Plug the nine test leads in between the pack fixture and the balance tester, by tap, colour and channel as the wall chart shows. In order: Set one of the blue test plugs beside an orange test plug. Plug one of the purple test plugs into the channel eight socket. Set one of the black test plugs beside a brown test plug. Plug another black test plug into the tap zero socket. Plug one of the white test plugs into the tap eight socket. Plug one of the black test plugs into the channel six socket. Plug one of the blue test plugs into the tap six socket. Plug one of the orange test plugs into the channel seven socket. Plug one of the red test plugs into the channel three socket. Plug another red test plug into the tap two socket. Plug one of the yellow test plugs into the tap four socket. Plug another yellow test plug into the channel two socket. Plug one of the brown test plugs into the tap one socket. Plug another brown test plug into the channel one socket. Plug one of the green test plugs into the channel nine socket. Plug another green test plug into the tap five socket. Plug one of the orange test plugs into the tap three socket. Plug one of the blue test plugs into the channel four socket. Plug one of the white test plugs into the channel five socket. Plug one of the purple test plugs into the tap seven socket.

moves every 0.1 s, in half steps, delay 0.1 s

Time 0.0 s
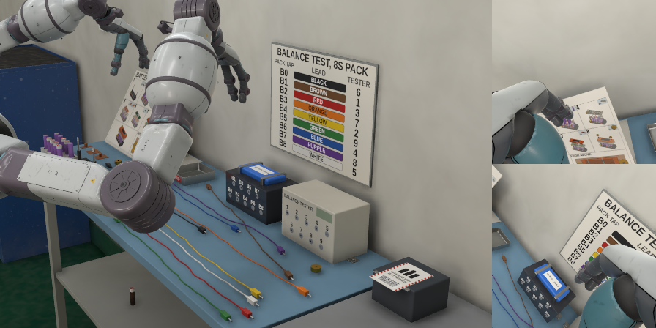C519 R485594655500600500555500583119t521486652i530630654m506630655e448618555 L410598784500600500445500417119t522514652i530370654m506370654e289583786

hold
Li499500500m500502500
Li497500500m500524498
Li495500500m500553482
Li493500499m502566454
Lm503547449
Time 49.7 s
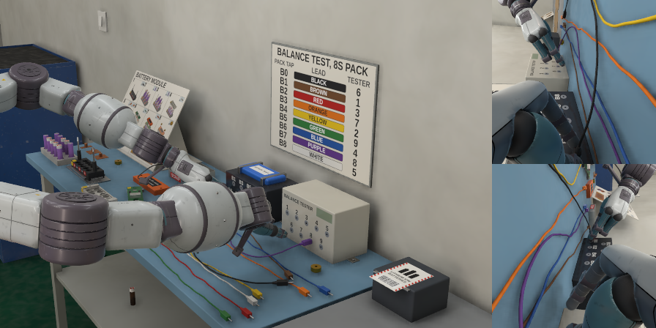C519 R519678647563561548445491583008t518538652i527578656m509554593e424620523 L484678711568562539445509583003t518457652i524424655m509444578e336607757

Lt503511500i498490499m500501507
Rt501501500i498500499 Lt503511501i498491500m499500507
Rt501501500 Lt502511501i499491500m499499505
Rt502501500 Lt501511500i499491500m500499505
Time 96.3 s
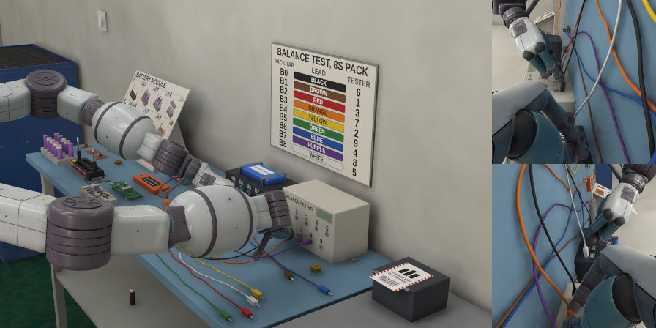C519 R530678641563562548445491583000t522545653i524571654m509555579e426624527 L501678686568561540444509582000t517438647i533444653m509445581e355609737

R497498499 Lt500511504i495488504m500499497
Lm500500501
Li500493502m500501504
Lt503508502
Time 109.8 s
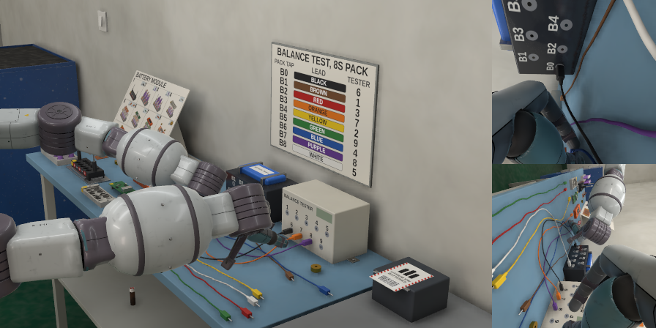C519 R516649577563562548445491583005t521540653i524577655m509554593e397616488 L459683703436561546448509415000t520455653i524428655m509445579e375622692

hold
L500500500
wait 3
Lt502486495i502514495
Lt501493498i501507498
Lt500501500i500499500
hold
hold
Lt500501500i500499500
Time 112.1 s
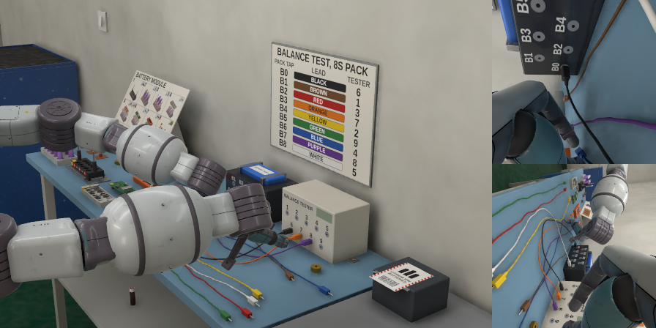C519 R516649577562562548445491583005t521540653i524577655m509554593e397616488 L459678703437561548445509417006t521461653i523423655m509446586e374617696

L496472497499528498500m500500503e483482560
L496490496500532500500m500500503e477500565
L495496498500532500500e479510562
L495500498500528500500m500500502e478516555
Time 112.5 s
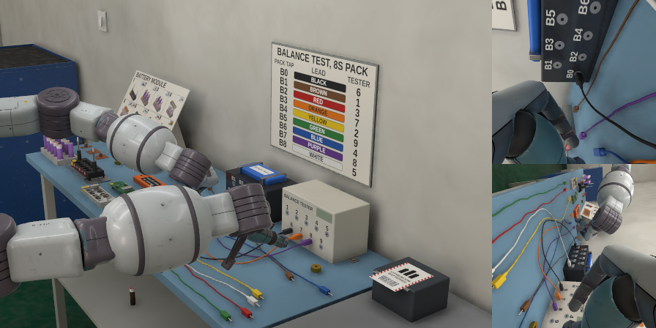C519 R516649577562562548445491583005t521540653i524577655m509554593e397616488 L459673703449561560429509431006t521461653i523423655m509445591e370616709

L495502498500526500500m500500502e481522547
L496506497498520501500e486524534
L498506501500512500500e492522520
L500506500
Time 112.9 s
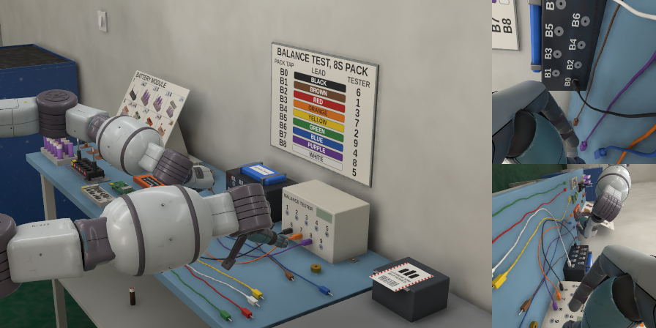C519 R516649577563562548445491583005t521540653i524577655m509554593e397616488 L459674703460562568418509444006t521461653i523423655m509445593e367620717

hold
hold
L500500500
hold
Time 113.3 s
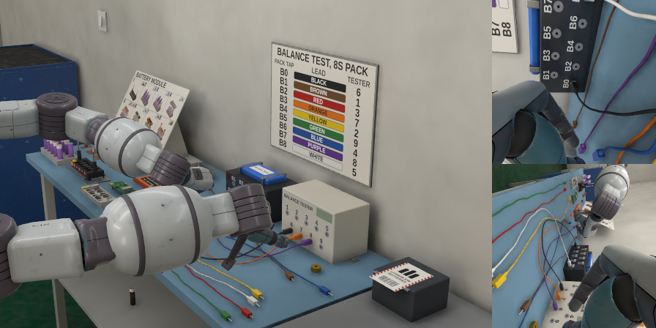C519 R516649577563562548445491583005t521540653i524577655m509554593e397616488 L459674703461561569417509445006t521461653i523423655m509445593e367621717

L498502501500506500500e493510513
L496504502500514500500e485514528
L495506503500520500500
L493504504500522500500
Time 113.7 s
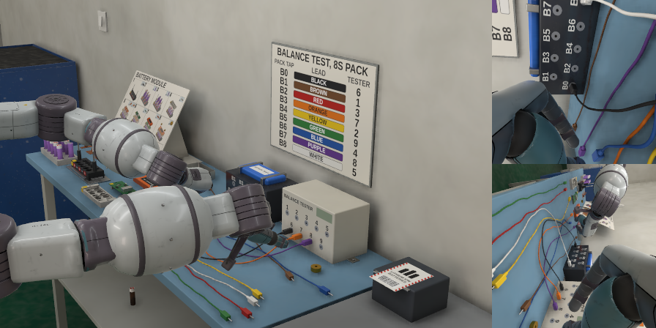C519 R516649577562562548445491583005t521540653i524577655m509554593e397616488 L458675703467561572413509452006t521461653i523423655m509445593e364622722

L492504502500520500500
L492506502498520501500
L494506501498520501500
L496504504500520500500
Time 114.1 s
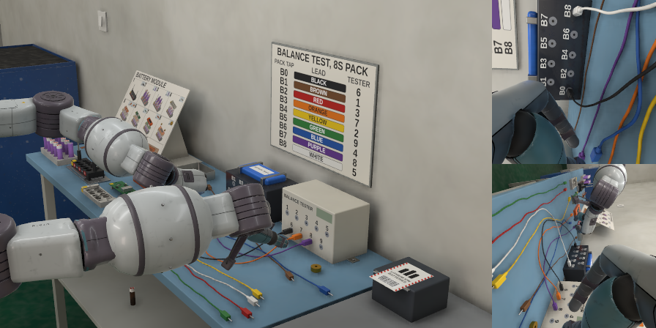C519 R516649577562562548445491583005t521540653i524577655m509554593e397616488 L457676704478561576406509466006t521461653i523423655m509445593e360621729

L496508502500516500500
L496510502
L500518500
L502524499e501508497
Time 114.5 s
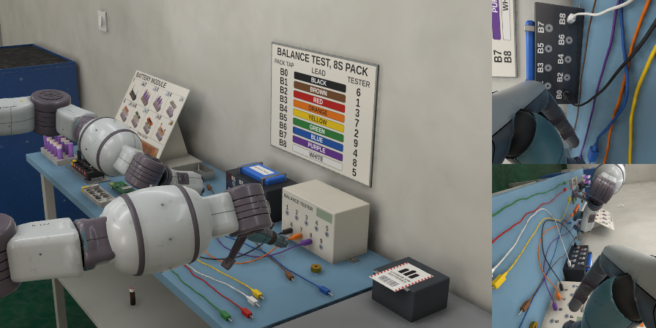C519 R516649577563562548445491583005t521540653i524577655m509554593e397616488 L457679704484561577404509473006t521461653i523423655m509445593e358622732

L500526500e501508497
L500520500
L500516500
L500514500
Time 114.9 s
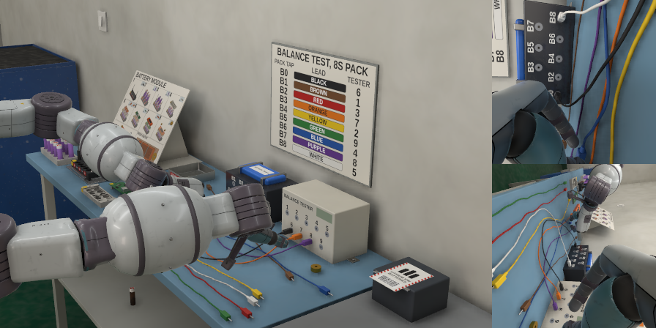C519 R516649577563562548445491583005t521540653i524577655m509554593e397616488 L457683704484561577404509473006t520460653i523423655m509445593e358624731

L500510500
hold
Lt503500501
hold
Li500502500
Lt503497500i501505500
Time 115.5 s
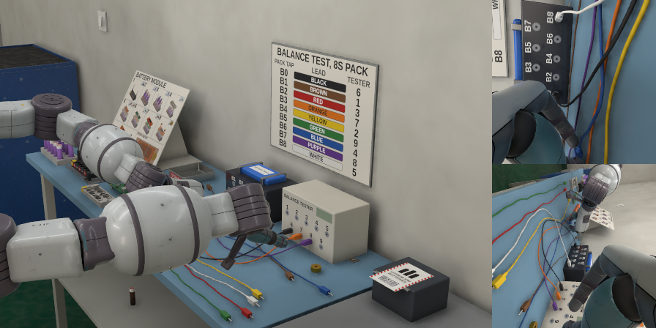C519 R516649577563562548445491583005t521540653i524577655m509554593e397616488 L457683704483561577404509473005t519460653i523423655m509445593e358625731

Lt503494500i501507500
Li501508500
Lt502494500i501509499
Lt502499500
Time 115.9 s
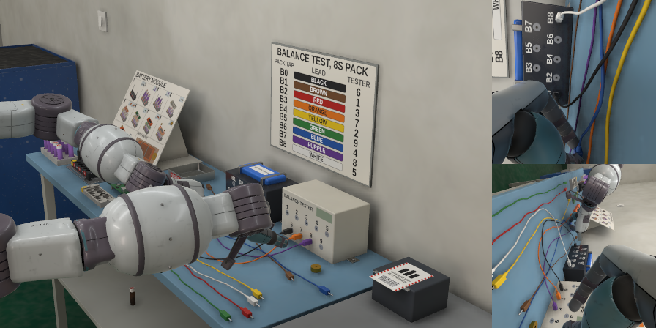C519 R516649577563562548445491583005t521540653i524577655m509554593e397616488 L457683704484561577404509473000t520456654i524426657m509445593e359625731

Lt502491497i502514495m500501498
Lt504483494i504521492m500501496
Lt504478492i505525490
Lm500500496
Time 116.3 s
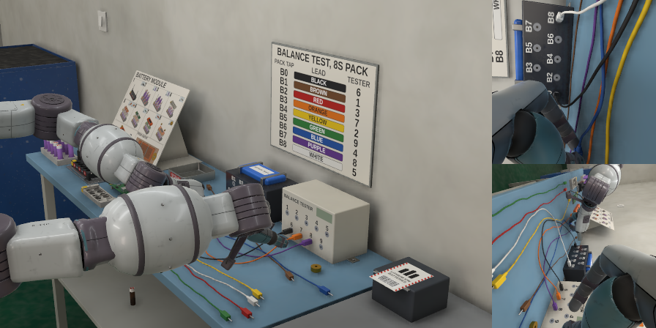C519 R516649577563562548445491583005t521540653i524577655m509554593e397616488 L457683705484561578404510473000t520454653i525428656m509446589e358624731

Lm500500496
L500506496i502526490m500500496
L503494492m500500496
L508478485497510504500
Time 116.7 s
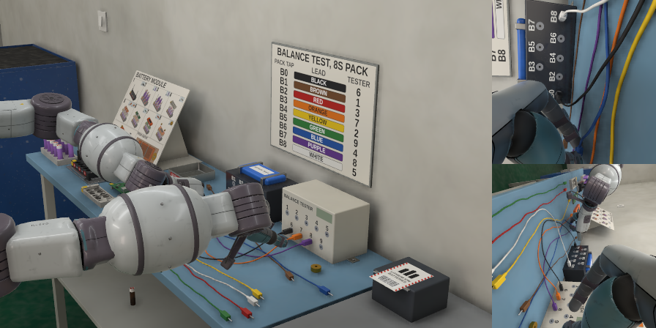C519 R516649577563562548445491583005t521540653i524577655m509554593e397616488 L457681704484561578404510473000t518453652i530430656m509446584e359624731

L513466478498522501500t506481493m500500496e493470513
L516460474500532500500t508482494i497521491m500500496e489464519
L517470471500536500500t509480493i497523490m500499497e485472523
L520480472500536500500m500499498e483482524
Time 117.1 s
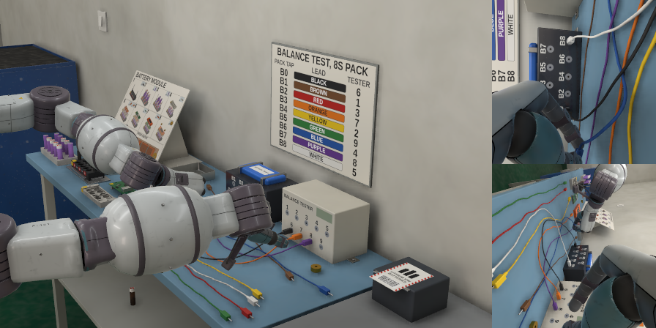C519 R516649577563562548445491583005t521540653i524577655m509554593e397616488 L461675699500561579401509493000t517454653i526430656m509446580e357618734

L522486473498536501500t510479493i502522491m500498499e481486525
L522490473498536501500m500499499e481488525
L523492475499536498500e484490521
L525496474499538498500e484494521
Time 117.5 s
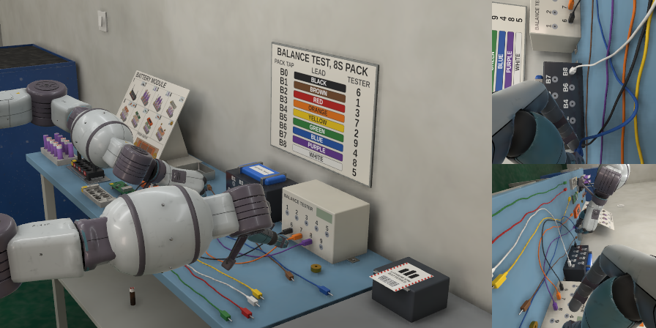C519 R516649577562562548445491583005t521540653i524577655m509554593e397616488 L467672693520561577402508519000t521456653i524430656m509444579e354615738

L526498476497538499500e482496522
L527502478497538499500e482498522
L527502478497538499500
L528504479499536498500
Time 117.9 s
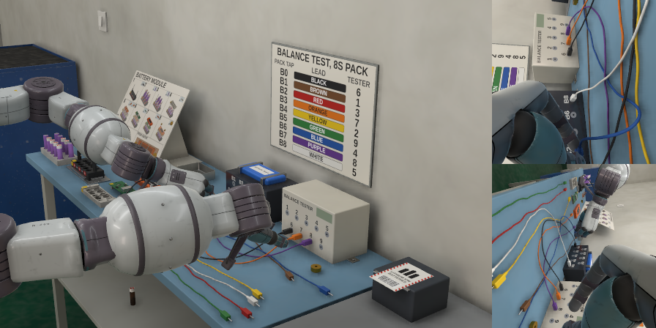C519 R516649577562562548445491583005t521540653i524577655m509554593e397616488 L475672686542561567412509547000t521456653i525430656m509444578e351614742

L531504482499536498500
L534508483498538501500
L537510484498538501500e493494508
L539510489497538499500e497492504
